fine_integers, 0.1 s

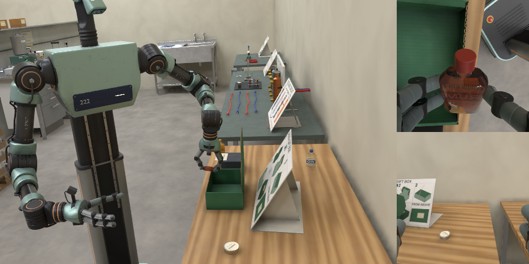R 503 -131 1042, 50 87 0, 87 -50 0, 126, tips 0 -75 146, 12 74 147, -12 74 147. L 240 373 934, -18 -1 -98, -61 -78 12, 42, tips 0 30 145, 12 -29 146, -12 -29 146. Base. Camera 1491 -396 1599, -82 48 -32, 53 85 -7
50295,-13061,104224,-15856,-9167,-15815,12610,0,-7496,14555,1151,7374,14670,-1152,7373,14670,24027,37258,93398,28923,-10154,-2558,4175,0,2998,14511,1152,-2882,14624,-1151,-2892,14642,0,0,0

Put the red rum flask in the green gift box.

50311,-13086,104208,-15847,-9164,-15824,12610,0,-7487,14560,1151,7360,14675,-1151,7360,14675,22684,42149,92038,30091,-8804,-4803,2708,0,1544,14134,1151,-1720,14346,-1152,-1627,14348,0,-2,-1
